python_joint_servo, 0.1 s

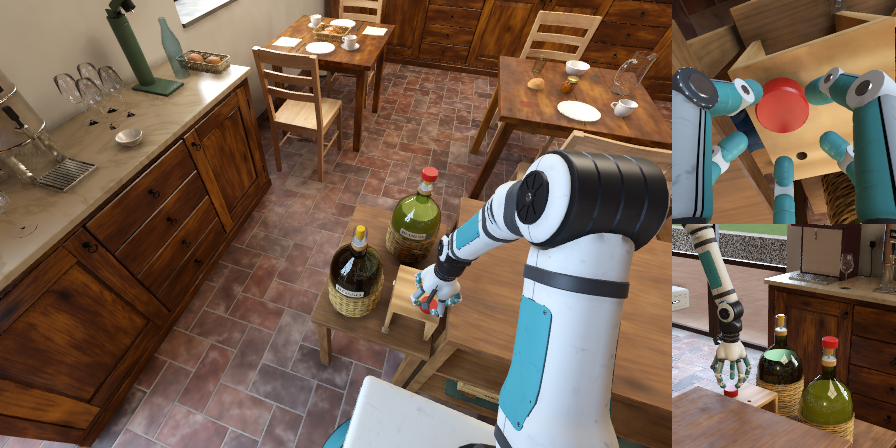R joints -13 39 118 0 23 -8, 497 99 204, 0 0 -100, 93 36 0, 63, tips 0 -39 146, 37 -12 146, 23 32 147, -23 32 146, -38 -12 146. Torso joints 719. Camera 15 215 1041, 60 23 -77, 37 -93 0
arm.servo_j([-0.222, 0.688, 2.055, 0.000, 0.400, -0.144])
arm.gripper.move(0.063)
arm.move_thumb(0.000, -0.039, 0.146)
arm.move_index(0.037, -0.012, 0.146)
arm.move_middle(0.023, 0.032, 0.147)
arm.move_ring(-0.023, 0.032, 0.146)
arm.move_little(-0.038, -0.012, 0.146)
torso.move(0.719)

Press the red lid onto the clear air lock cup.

arm.servo_j([-0.220, 0.700, 2.055, -0.005, 0.387, -0.142])
arm.move_index(0.037, -0.013, 0.146)
arm.move_little(-0.038, -0.013, 0.146)
